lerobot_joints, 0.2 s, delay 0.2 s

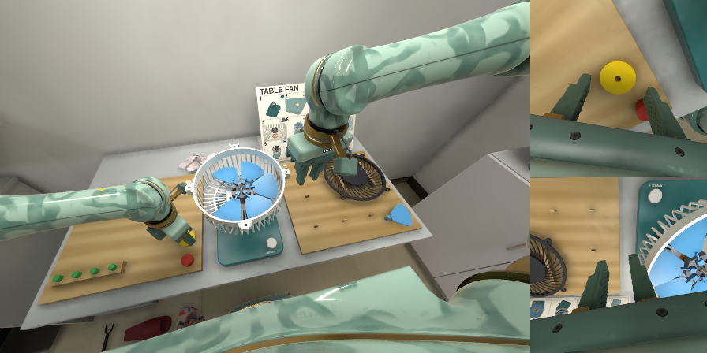R joints 123 45 -112 131 128 -90 97, 358 -166 1043, 1 2 -100, -18 98 1, 26. L joints 85 45 -109 119 92 -84 56, 373 183 843, 0 0 -100, -74 -67 0, 66. Torso joints 338. Base. Camera 139 -17 1366, 59 -13 -79, -22 -98 0
{"right_j1.pos": 123.0, "right_j2.pos": 44.9, "right_j3.pos": -111.7, "right_j4.pos": 130.8, "right_j5.pos": 128.4, "right_j6.pos": -89.7, "right_j7.pos": 96.9, "right_grip.pos": 24, "left_j1.pos": 84.5, "left_j2.pos": 44.9, "left_j3.pos": -108.9, "left_j4.pos": 118.9, "left_j5.pos": 92.0, "left_j6.pos": -83.8, "left_j7.pos": 55.9, "left_grip.pos": 60, "t1.pos": 337.9, "forward.pos": 0.0, "left.pos": 0.0, "turn_left.pos": 0.0}

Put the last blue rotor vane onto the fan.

{"right_j1.pos": 119.7, "right_j2.pos": 70.3, "right_j3.pos": -112.8, "right_j4.pos": 137.3, "right_j5.pos": 125.4, "right_j6.pos": -100.5, "right_j7.pos": 61.2, "right_grip.pos": 24, "left_j1.pos": 84.5, "left_j2.pos": 44.8, "left_j3.pos": -108.9, "left_j4.pos": 118.9, "left_j5.pos": 92.0, "left_j6.pos": -83.8, "left_j7.pos": 55.9, "left_grip.pos": 60, "t1.pos": 337.9, "forward.pos": 0.0, "left.pos": 0.1, "turn_left.pos": 0.0}
